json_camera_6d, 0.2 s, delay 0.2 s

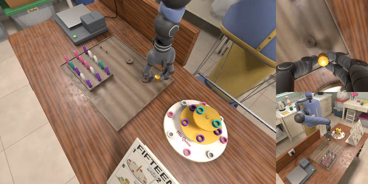R 89 -71 645, 1 50 86, 98 -19 10, 18, tips 0 -21 176, 15 20 177, -15 18 178. Camera 594, 0 -50 -86
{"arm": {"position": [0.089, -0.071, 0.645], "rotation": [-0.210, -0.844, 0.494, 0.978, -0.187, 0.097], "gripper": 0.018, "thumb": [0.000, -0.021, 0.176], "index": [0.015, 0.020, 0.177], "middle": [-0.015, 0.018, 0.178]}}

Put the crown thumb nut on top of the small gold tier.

{"arm": {"position": [0.127, -0.058, 0.556], "rotation": [-0.341, -0.811, 0.475, 0.940, -0.300, 0.162], "gripper": 0.003, "thumb": [0.000, -0.013, 0.173], "index": [0.015, 0.014, 0.176], "middle": [-0.015, 0.012, 0.176]}}
